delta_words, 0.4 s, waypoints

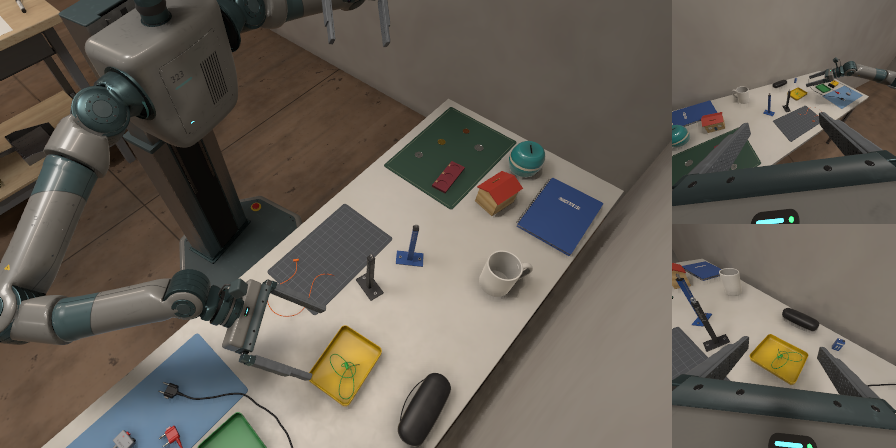R -83 841 286, 82 55 -15, -18 0 -98, 128. L 31 610 945, 9 47 -88, -95 -24 -22, 128. Camera 988, -3 83 56, 100 4 0

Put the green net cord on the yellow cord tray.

R left 14 up 25 away 2 tipaway 0 L right 1
